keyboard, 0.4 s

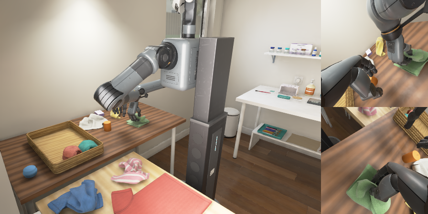R -148 595 1320, 32 86 40, -52 51 -69, 6, tips 17 37 122, 25 59 124, 6 60 124, -13 55 121. L -240 500 1184, -1 100 0, 59 1 -81, 44, tips 17 -17 124, 26 -77 125, 6 -77 125, -15 -77 121. Base. Camera 1378, 1 36 93, 100 -2 0

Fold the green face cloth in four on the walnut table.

R> d2 r1 w3 i1 x6
